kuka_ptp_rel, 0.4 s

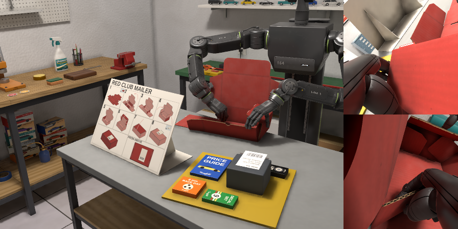R joints 83 60 -111 92 131 -58 -62, 420 -234 25, -34 3 -94, 17 99 -3, 0, tips -3 46 98, 17 34 100, 6 46 105, -9 36 47, -18 36 42. L joints 48 25 -62 104 32 -62 30, 527 -21 69, 13 -11 -99, -78 61 -17, 81, tips 13 11 103, 16 -93 102, 1 -95 104, -10 -90 102, -23 -88 86. Torso joints 737. Base. Camera 1831 447 645, -77 -53 -36, -56 83 -4

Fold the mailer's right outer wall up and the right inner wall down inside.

R: PTP_REL {A1 0.02, A2 0.06, A3 0.01, A4 0.03, A5 0.01, A6 -0.04, A7 -0.02}
L: PTP_REL {A1 -0.81, A2 -0.11, A3 -0.45, A4 2.75, A5 -1.23, A6 -2.66, A7 1.98}
L: GRIP(80.2)
L: SET_index({index_x 0.2, index_y 3.5, index_z 0.9})
L: SET_middle({middle_x 0.7, middle_y 4.6, middle_z 0.7})
